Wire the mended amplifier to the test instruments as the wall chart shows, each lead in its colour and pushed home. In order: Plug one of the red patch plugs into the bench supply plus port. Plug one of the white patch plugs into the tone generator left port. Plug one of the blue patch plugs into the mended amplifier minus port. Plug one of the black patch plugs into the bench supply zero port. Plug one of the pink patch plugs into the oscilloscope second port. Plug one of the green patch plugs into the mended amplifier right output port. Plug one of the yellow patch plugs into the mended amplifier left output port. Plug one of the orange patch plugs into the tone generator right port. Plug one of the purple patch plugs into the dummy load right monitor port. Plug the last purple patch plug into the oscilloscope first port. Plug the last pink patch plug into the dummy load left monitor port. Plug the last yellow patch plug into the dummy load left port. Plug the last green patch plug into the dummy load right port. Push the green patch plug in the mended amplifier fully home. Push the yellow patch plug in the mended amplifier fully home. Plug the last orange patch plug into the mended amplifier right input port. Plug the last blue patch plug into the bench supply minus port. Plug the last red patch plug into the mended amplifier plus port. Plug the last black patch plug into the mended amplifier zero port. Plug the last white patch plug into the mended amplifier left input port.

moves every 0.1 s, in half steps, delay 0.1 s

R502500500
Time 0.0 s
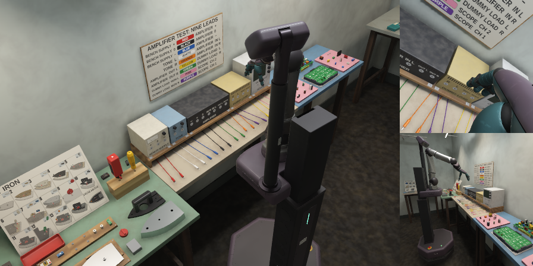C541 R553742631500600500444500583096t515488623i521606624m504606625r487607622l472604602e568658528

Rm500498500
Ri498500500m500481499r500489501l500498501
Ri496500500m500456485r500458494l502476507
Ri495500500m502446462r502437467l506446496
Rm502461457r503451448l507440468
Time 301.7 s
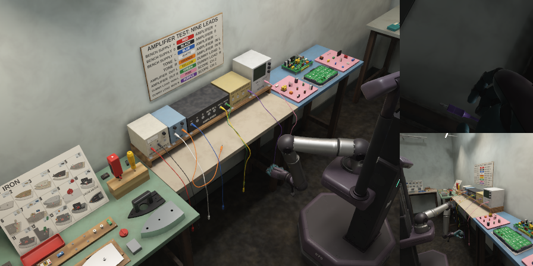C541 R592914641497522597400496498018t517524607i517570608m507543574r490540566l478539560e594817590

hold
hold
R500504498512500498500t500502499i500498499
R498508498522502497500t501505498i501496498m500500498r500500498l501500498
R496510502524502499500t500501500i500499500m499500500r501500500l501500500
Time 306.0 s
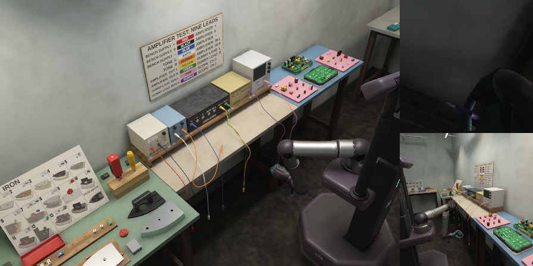C541 R597910640507511599401488508000t518535605i519555608m507545562r490543556l478542551e594822586

R524406485492538531500i501494496e504402483
R520400485490540534500
R519396488490540534500
R519394488490540534500
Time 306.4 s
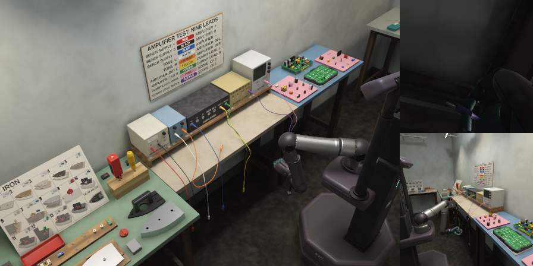C541 R602896638523519595408472528000t518535606i519555608m507545562r490543556l478542551e594808584

R519394489490540534500
R519394489488540532500
R519394489488540532500e556374527
R519392489488540532500
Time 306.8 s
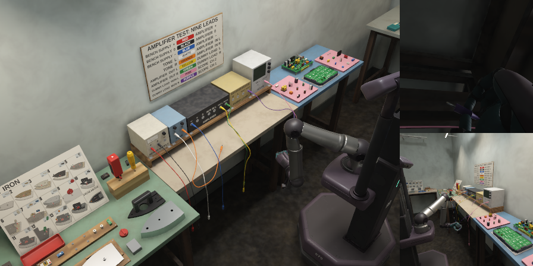C541 R605880636539530587422460548000t518535606i519555608m507545562r490543556l478542551e599789587

R521392489490540534500
R519394489490540534500
R521394489490540534500
R521394491488540532500
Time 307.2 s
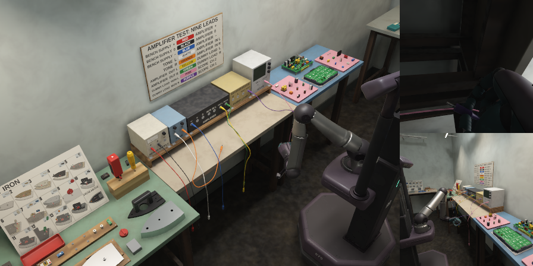C541 R608864634549544575443451566000t518535606i519555608m507545562r490543556l478542551e610769591

R521392491488540532500
R519392493488540534500
R516394498489538536500e613416497
R511394507489536538500
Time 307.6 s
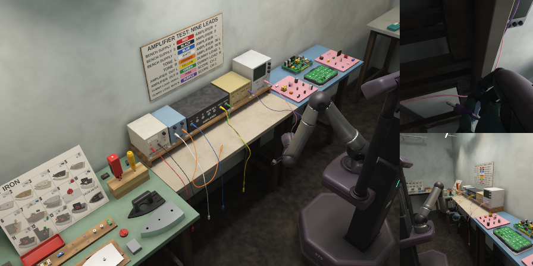C541 R611848632555558561468448579000t518535606i519555608m507545562r490543556l478542551e626752591

R506394515487532538500
R499394522487528540500
R496394529487526542500
R492394531488526544500
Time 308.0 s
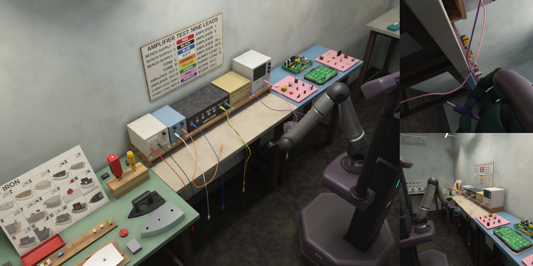C541 R611833634551573547493450586000t518535606i519555608m507545562r490543556l478542551e644741589

R492394535488526544500
R492394535488524546500
R492394535490524546500
R492396535490524546500
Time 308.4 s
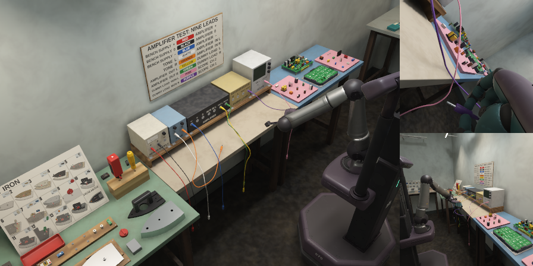C541 R609817638537586535516457589000t518535606i519555608m507545562r490543556l478542551e659735586

R492400535488524544500
R493408537485524542500
R491420538481522543500
R489432542477522541500
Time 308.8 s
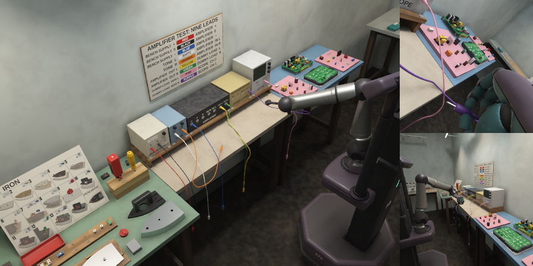C541 R607802644519595524537470588000t518535606i519555608m507545562r490543556l478542551e669733582

R488446544473520540500t499505498
R486456544471518540500
R486464546471518538500
R486468546469516538500
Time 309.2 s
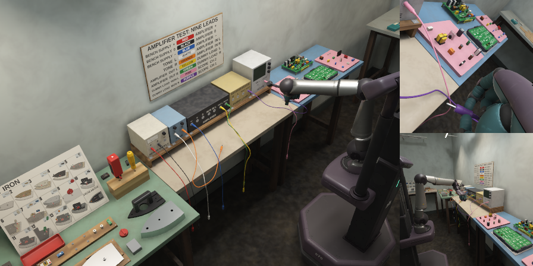C541 R604794650500600509551492586000t517535606i519555608m507545562r490543556l478542551e671732582

R486470546469516538500
R486470546469516538500
R486470546471518538500
R484474548473518538500
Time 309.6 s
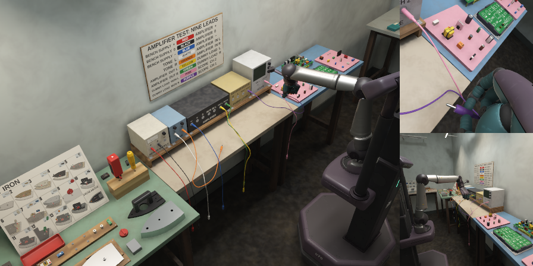C541 R600789657478597491558521579000t517535606i519555608m507545562r490543556l478542551e669733586

R478486551480518533500
R473498556491518525500
R464516563508518515500
R457530570523520507500
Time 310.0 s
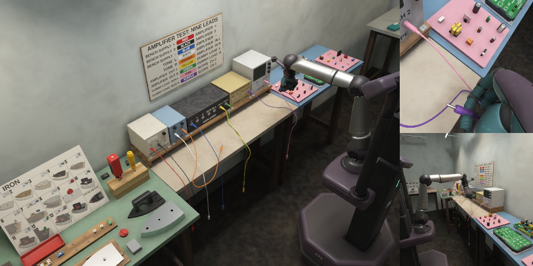C541 R596787664463592486561535571000t517535606i519555608m507545562r490543556l478542551e667734590

R449544575534520500500
R446552578542522495500
R444556580545522492500
R443554576545520492500
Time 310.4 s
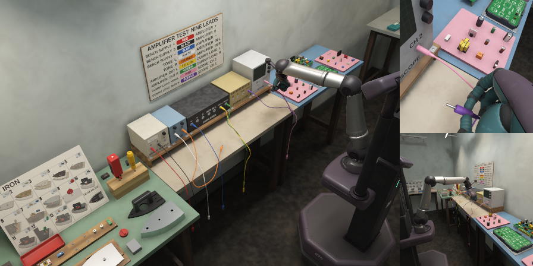C541 R588794677463593506569523569000t517535606i519555608m507545562r490543556l478542551e659737596

R459540556536514495500
R476522531
R492508513t501505498
hold
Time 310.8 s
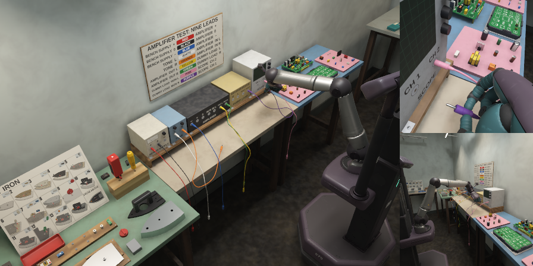C541 R581800686467591524574509566000t517535606i519555608m507545562r490543556l478542551e650741599

R502500502
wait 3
R504498499
R506498499
hold
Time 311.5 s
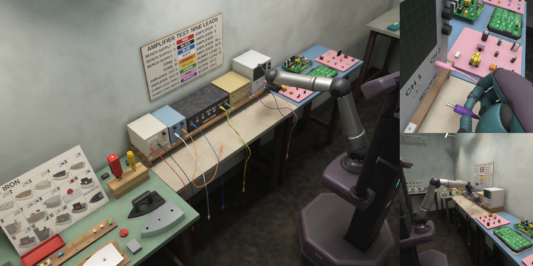C541 R581801686467591526574509566000t517535606i519555608m507545562r490543556l478542551e649741599

hold
hold
R490498515493504495500t502506498i502493496e478518529
R478500529487508490500t502507497i502492495e454538550
R467502541482510486500t502508497i502491495e432560569
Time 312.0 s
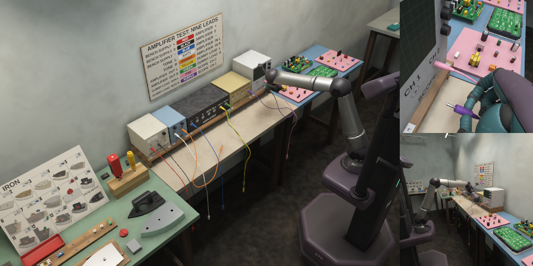C541 R581800687467591525575509566000t517535606i519555608m507545562r490543556l478542551e649741600

R463504543482510484500e426570570
R476502531487508490500e444556552
hold
R497500504496502499500
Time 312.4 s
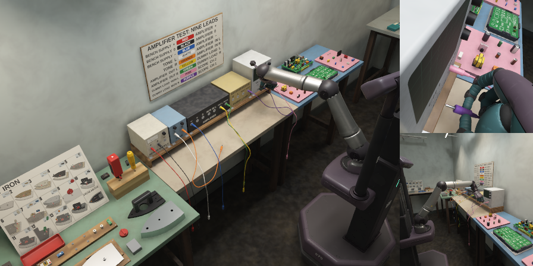C541 R576801693476596518579508561000t518535606i521555608m507545562r490543556l478542551e638752611

hold
hold
hold
R501500506
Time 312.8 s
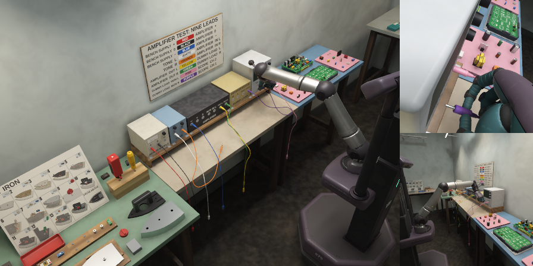C541 R575801693477596517579509560000t518535606i521555608m507545562r490543556l478542551e637752611

R498500512
R496500515
R496500513
R495496509
